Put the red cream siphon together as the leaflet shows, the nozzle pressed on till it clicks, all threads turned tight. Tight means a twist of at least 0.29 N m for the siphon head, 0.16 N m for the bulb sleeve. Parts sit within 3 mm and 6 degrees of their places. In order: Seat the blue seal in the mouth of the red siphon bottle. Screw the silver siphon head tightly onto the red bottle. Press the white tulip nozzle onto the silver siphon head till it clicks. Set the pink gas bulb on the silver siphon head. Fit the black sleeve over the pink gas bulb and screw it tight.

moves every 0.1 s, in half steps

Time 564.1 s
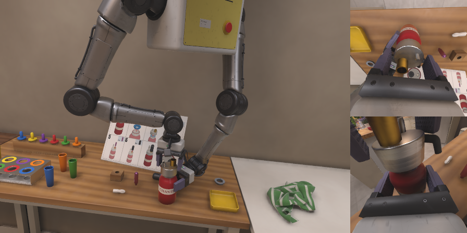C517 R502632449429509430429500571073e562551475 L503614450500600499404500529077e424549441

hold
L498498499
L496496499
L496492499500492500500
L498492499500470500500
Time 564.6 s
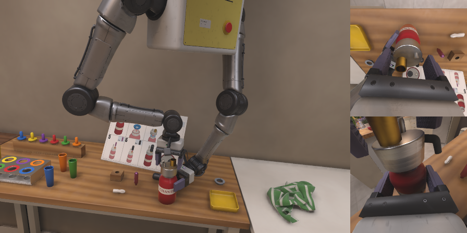C517 R502632449429509430429500571073e562551475 L502613450500600499403500524077e423548441

L501492498500442500500
L501496498500414500500
L500498500500396500500
L500500497500390500500
L500500500502390501500
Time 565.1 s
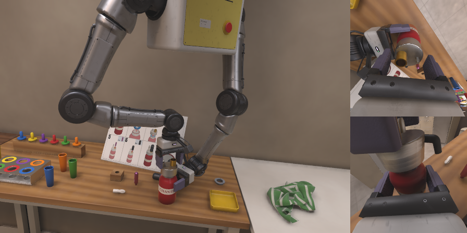C517 R502632449429509430429500571073e562551475 L502612450501600499419500441077e427549422

L500500500502388501500
L500500500500388500500
L500500500500388500500
L500500500500388500500
L500500500500390500500
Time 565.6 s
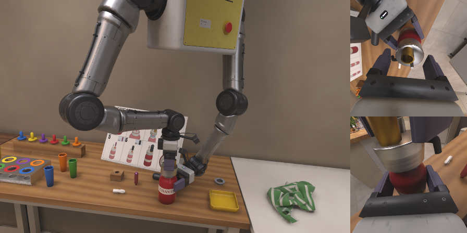C517 R502632449429509430429500571073e562551475 L502612450501600500510500401077e438548402

L500500500500390500500
L500500500500388500500
L500500500500388500500e556486452
L500500500502388501500
L502500501500390503500
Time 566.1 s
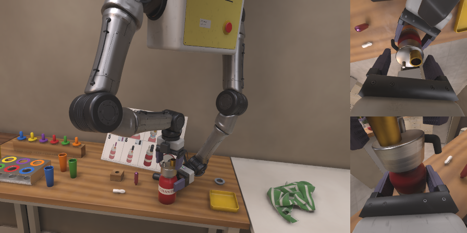C517 R502632449429509430429500571073e562551475 L502612450500600501591500459077e453544387

L501500498500390500500
L500500500500388500500
L500500500500388500500e578476469
L502498501500388500500
L499498502500388500500
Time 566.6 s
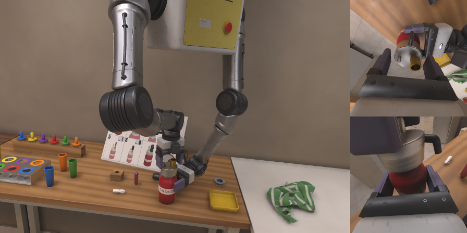C517 R502632449429509430429500571073e562551475 L502612450500600500581500558077e475538378

L500502500500398500500
L500506500500418500500e569478494
L498510499500444503500
L498518499500474503500
L500520500500494500500
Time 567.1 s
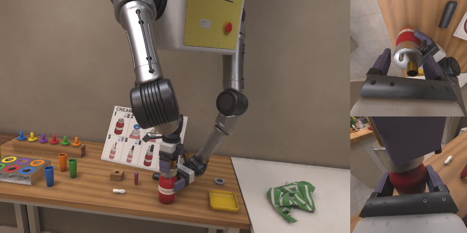C517 R502632449429509430429500571073e562551475 L502615450499600500539500592077e491533377

L499514502
L500508500500500500476
hold
L500500500
hold
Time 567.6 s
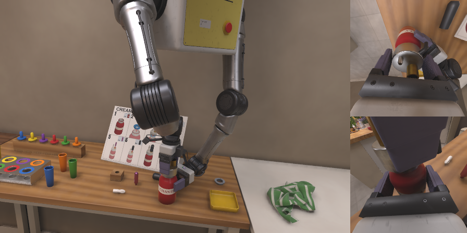C517 R502632449429509430429500571073e562551475 L502616450499600500539500592067e491533378

hold
hold
L500500503501510498500
L500500503501532498500
L500500503500558500500
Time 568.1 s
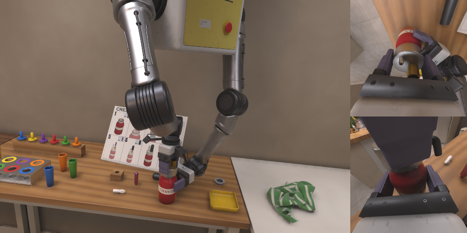C517 R502632449429509430429500571073e562551475 L502616450499600500553500585065e488534378

L500500503502586501500e420526510
L500500503501606498500
L499500502501612498500
L500500500500612500500
L500500500502614501500
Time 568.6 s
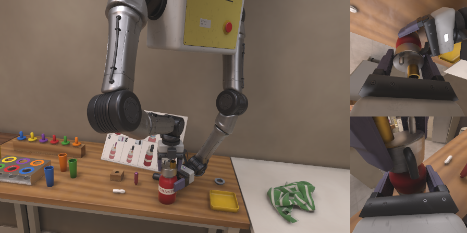C517 R502632449429509430430500571073e562551475 L502616450500600501600500505065e466541382

L500500500500614500500e417524540
L497500500500614500500
L497500500500614500500
L497500500502614501500
L497500500502614501500
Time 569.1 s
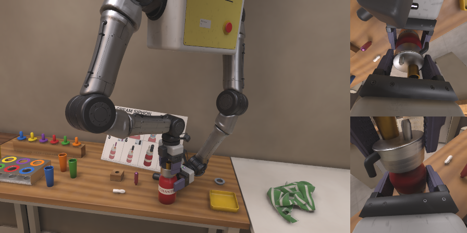C517 R501632449429509430430501571073e562551475 L502617450501600500554500416065e447546394

L497500500502614501500
L496500502502612501500
L496500502502612501500e448510569
L496502502502614501500
L495502504502614501500
